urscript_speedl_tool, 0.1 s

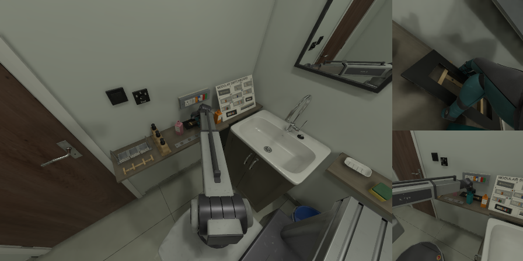R -7 752 825, 0 100 0, -49 0 87, 93, tips 15 -12 121, 21 105 118, 4 108 121, -12 108 118, -28 102 98. Base. Camera 770, 0 72 69, 100 0 0

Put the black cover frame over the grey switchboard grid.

speedl(in_tool([0.000, 0.000, 0.000, 0.00, 0.00, 0.00]), a=5)
rq_move(18)
set_thumb([0.000, 0.033, -0.003])
set_index([0.000, -0.037, 0.008])
set_middle([0.005, -0.035, -0.002])
set_ring([0.000, -0.034, -0.002])
set_little([0.000, 0.000, 0.000])
set_base([0.000, 0.000, 0.00])
